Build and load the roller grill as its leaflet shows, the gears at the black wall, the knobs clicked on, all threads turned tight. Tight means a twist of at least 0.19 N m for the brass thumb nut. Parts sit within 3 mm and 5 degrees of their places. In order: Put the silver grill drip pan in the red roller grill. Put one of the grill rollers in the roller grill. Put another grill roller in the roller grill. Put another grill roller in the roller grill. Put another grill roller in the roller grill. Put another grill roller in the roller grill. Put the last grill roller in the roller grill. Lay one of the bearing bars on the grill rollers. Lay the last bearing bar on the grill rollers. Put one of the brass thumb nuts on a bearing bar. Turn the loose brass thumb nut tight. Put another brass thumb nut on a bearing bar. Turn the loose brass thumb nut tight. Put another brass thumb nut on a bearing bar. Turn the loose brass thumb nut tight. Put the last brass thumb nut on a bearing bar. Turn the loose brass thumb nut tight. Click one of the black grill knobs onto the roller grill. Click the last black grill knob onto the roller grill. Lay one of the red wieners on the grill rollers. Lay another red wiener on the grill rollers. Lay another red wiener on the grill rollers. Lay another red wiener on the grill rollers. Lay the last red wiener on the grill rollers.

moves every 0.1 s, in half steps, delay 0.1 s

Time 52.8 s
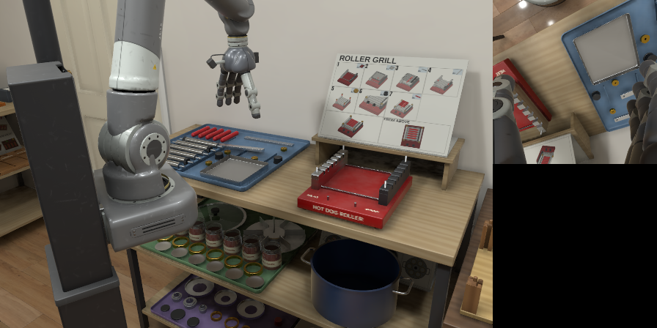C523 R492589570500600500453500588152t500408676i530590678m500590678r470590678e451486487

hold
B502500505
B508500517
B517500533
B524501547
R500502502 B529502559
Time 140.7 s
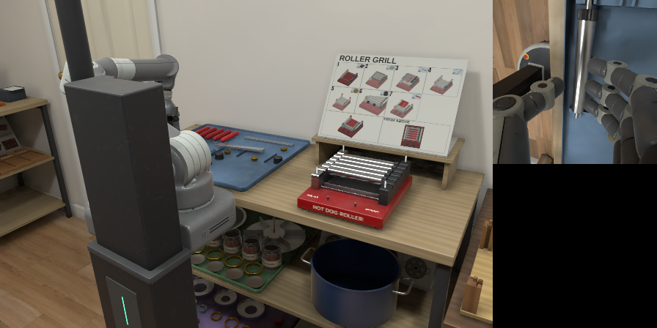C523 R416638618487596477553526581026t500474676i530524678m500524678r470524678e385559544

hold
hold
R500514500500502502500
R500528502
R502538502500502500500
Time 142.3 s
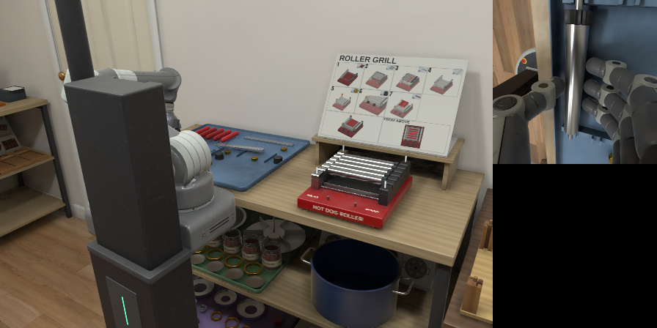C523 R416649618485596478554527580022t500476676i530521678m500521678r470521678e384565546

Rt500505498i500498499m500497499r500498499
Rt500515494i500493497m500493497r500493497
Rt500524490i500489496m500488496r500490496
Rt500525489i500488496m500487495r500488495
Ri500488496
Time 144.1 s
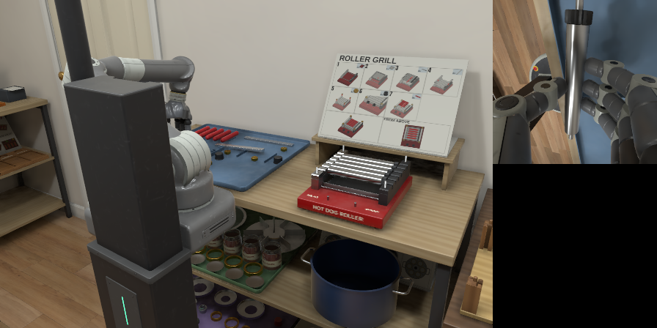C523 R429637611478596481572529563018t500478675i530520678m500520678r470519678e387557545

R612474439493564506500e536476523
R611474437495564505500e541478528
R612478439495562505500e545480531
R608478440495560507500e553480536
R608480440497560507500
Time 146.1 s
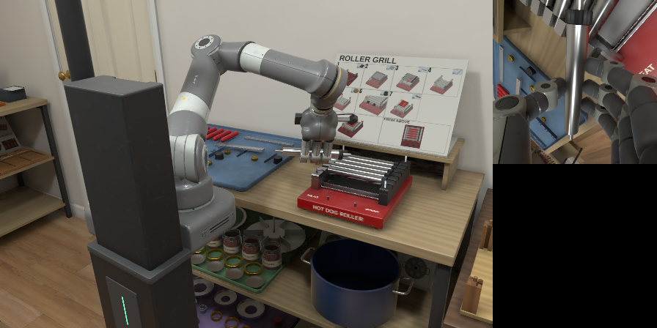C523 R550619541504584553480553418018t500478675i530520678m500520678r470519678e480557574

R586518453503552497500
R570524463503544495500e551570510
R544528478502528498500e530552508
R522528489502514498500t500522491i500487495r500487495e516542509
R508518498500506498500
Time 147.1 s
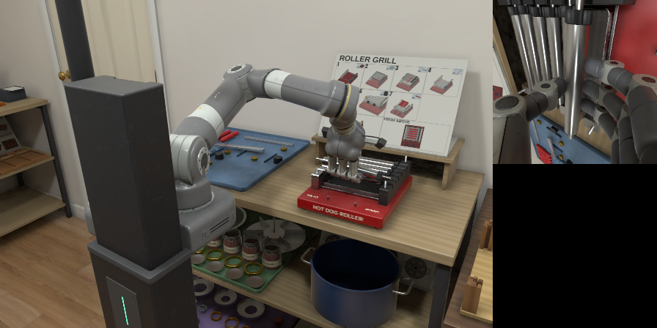C523 R569627530526583550450556434018t500478675i530520678m500520678r470519678e494574576

R508520498500498498500
R509518494
R505518495500500498500
R500518498497500497500
R498520500494500493500
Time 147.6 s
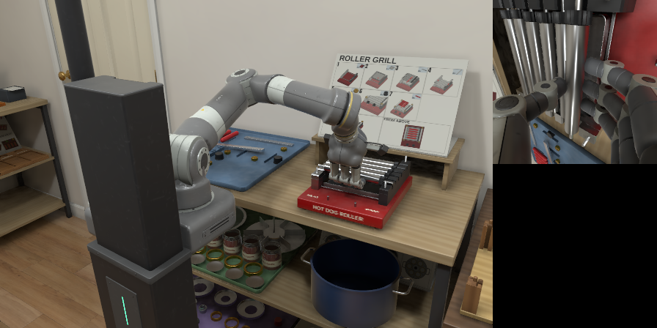C523 R571631529527582550452557433018t500478675i530519678m500519678r470519678e496578576

R497516503494500491500
R497508503496500493500
hold
hold
R500504502t500517494i500490497m500490497r500490496
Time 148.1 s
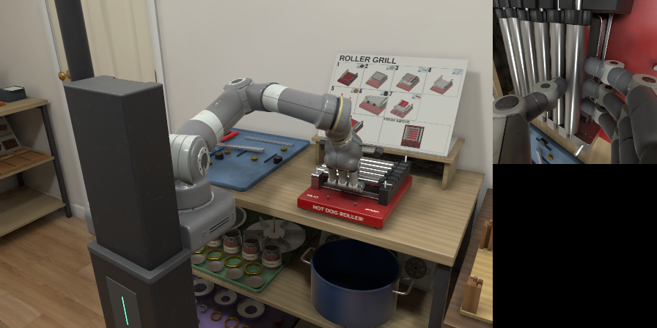C523 R570634529532582547455557431018t500478675i530520678m500519678r470519678e493585579

Rt500506498i500497499m500497499r500497499
Rt500499500i500501500m500501500r500501500
Rt500498500i500502500m500502500r500502500
Rt500497500i500502500m500502500r500502500
hold
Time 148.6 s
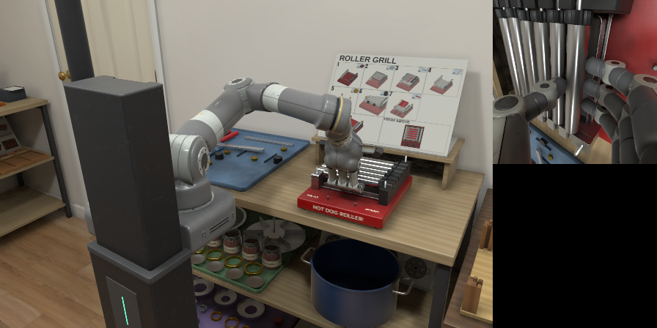C523 R570634529532582547455557431021t500477675i530522678m500522678r470521678e493585579

R502500502
R500488502
R498474502t500498501
R489458504t500500501i500499499
R479450508t500501500m500499499
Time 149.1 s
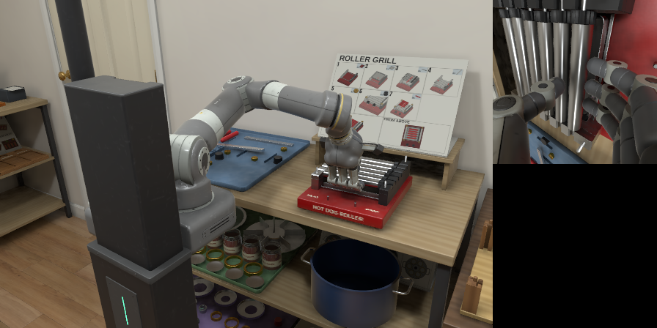C523 R570632529532582547455557431025t500475675i530524678m500523678r470523678e492583578

R477458509t500501500i500500499m500500499r500501500
R483470506t500499500i500501501m500501500
R491486504i500501501
hold
R500500500
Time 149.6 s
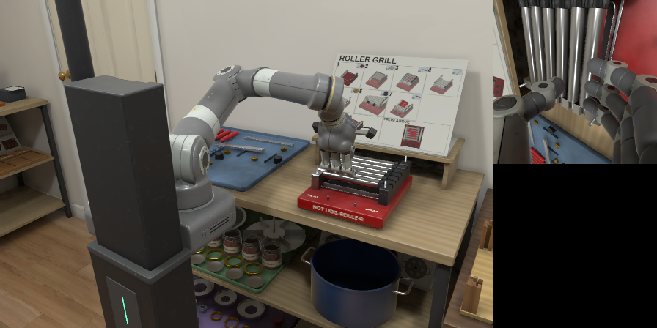C523 R565622531532582547455557431025t500475676i530524678m500523678r470524678e486575579

hold
Rt500499500i500501500m500501500r500501500
Rt500490504i500515503m500510503r500515503
Rt500471507i500547504m500531506r500547504
Rt500448504i500576493m500547504r500576493
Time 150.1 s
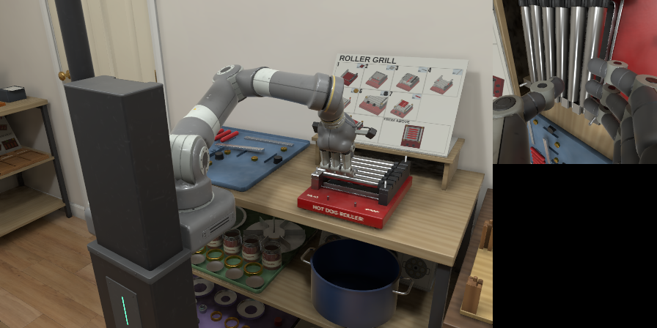C523 R565622531532582547455557431030t500473676i530526679m500526679r470526679e486575579

Rt500443497i500582478m500555497r500581478
Rt500459495i500558475m500540494r500558475
hold
Rt500488496i500511491r500512491
hold
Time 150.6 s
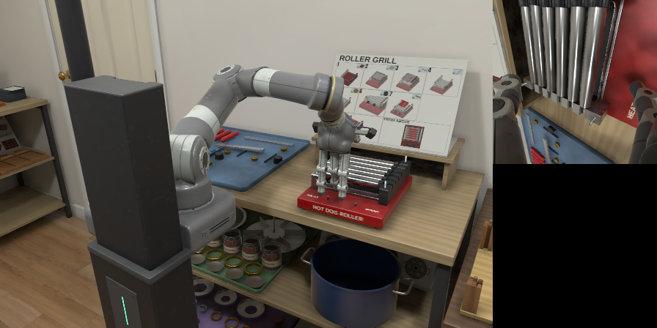C523 R565622531532582547455557431152t500413678i530620661m500588679r470621660e486575579

R500498500t500501498m500497499
R497482503500498500500t500511499m500489500
R491464508498492502500m500488500
R476456521495478503500t500510499m500489500
R461458537493460504500t500508499m500489499e455422483
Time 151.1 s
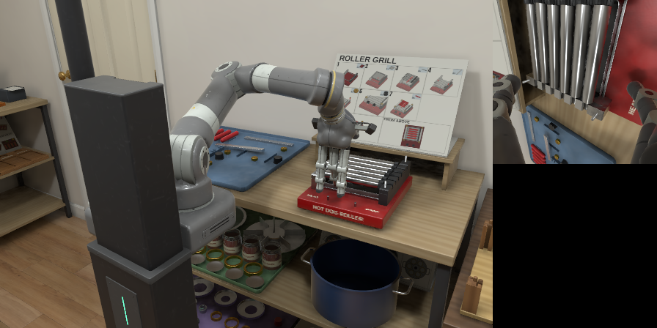C523 R564617533529583547458555428137t500419676i530625657m500579678r470625657e482567577

R443468551489444506500t500507500m500489500e442416478
R433478561487434507500t500506500m500489500
R431490570487430505500t500507500m500488500
R430500574486430501500t500507500m500488500
R433508580485430499500t500508500m500488500
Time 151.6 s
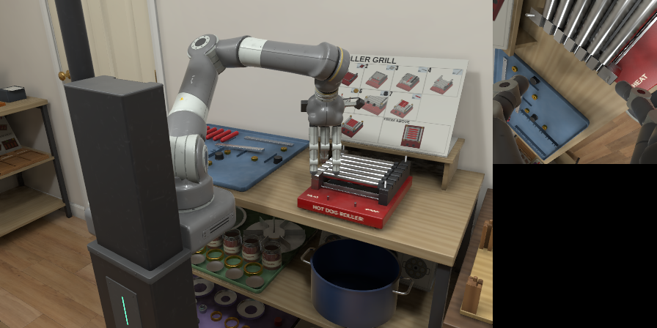C523 R549611547501589546497547412113t500427676i530625657m500564678r470625657e468550573

R434514586485428499500t500508500m500488500e433486494
R437518589485428497500t500509500m500488497
R440522593487428495500t500509499m500488491
R441524596488430492500t500510500m500488486
R441526598490430490500t500510499m500488485
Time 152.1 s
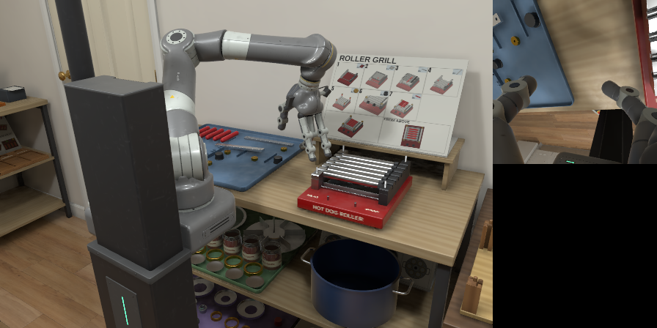C523 R531616571479594525557533425083t500438676i530625657m500544675r470625657e449547571

R439528599490430490500t500510500m500489490e442524504
R441528598491430488500t500510496m500490495e444528506
R442532600495430487500t500512490m500491499e446528503
R442532600497430486500t500512486m500495500e449530501
R442532602499430486500t500513485m500495500e451532500
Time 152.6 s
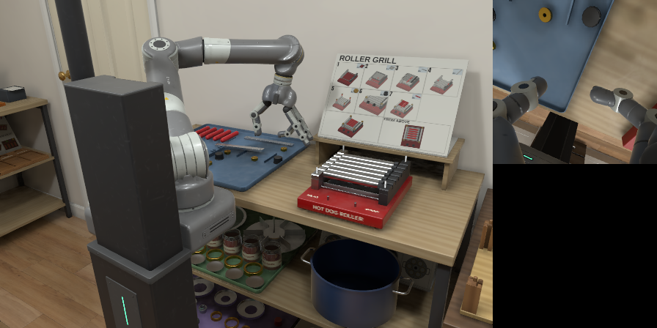C523 R515624598480598500595519476051t500453673i530625657m500527660r470625657e433553572

R442534602503430485500t500511490e453532500
R442536602505430485500t500508495e457530499
R444534602505430485500t500506499e463530500
R446534600507432486500t500505501e467530499
R449534595510434488500t500503501e471528500
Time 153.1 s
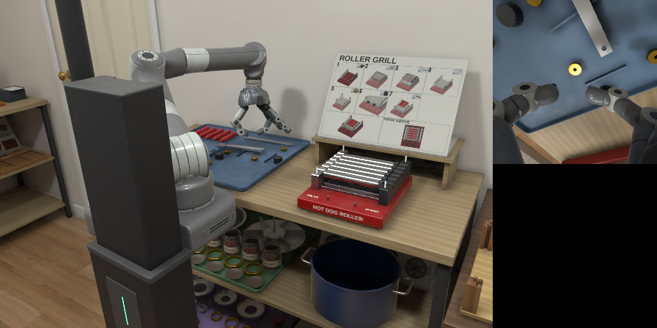C523 R500633627498600492590506543030t500469657i530625657m500523660r470625657e422561573

R456528583510442490500t500504499i500498501m500496498r500499501e477522499
R465524567510454492500t500503500i500500499m500500501r500500499
R477518546509468494500t500503499i500499501m500496499r500499501
R488508529507480496500t500505498i500497503m500492497r500496504
R495502513504490499500t500501500i500501500m500502500r500503497
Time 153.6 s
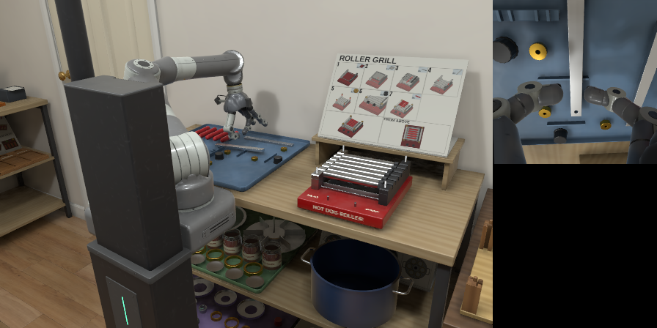C523 R489641647509600500558495581024t500474658i530624657m500521660r470623659e418567574

Rm500504501r500503497
R502500500r500503497
hold
hold
hold
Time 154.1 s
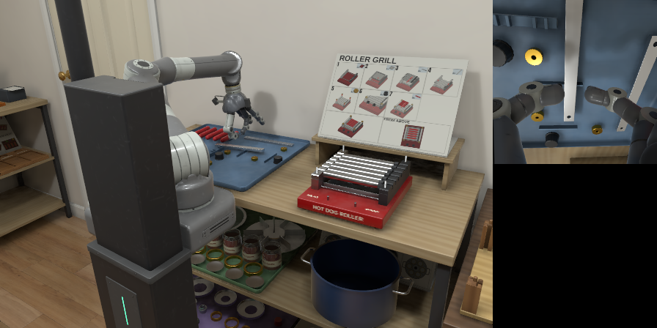C523 R489641649509600502555493583024t500475658i530625657m500522660r470624657e418567573

hold
R503500497
hold
hold
hold
R498516500
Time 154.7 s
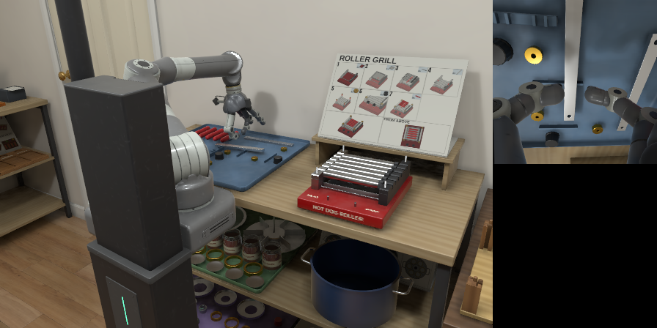C523 R489641649509600502555493583024t500475658i530625657m500522660r470624657e418567573

R498532500
R498538500
R500536500e491526504
R500532500
R500528500
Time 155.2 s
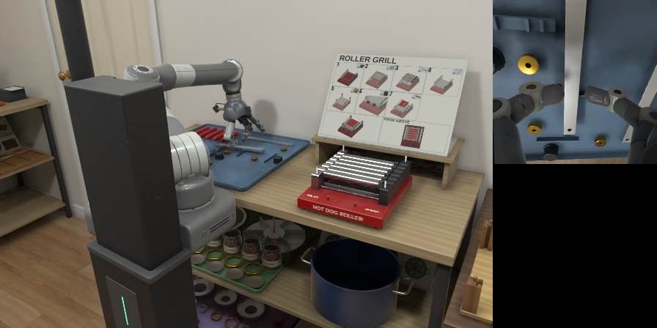C523 R489650649509600502555493583024t500475658i530625657m500522660r470624657e417571575

R502514500
R502504498
hold
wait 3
Rt500506500m500495500
hold
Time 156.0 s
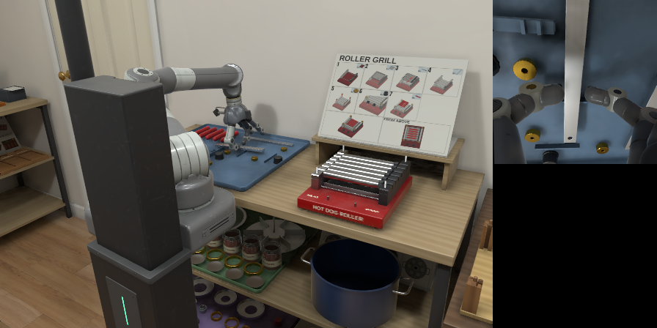C523 R489652649509600502555493583024t500475658i530625657m500522660r470624657e416573575

Rt500506500
Rt500499500m500495500
Rm500495500
Rt500501499m500496498r500499501
Rt500509495i500497503m500487492r500494505
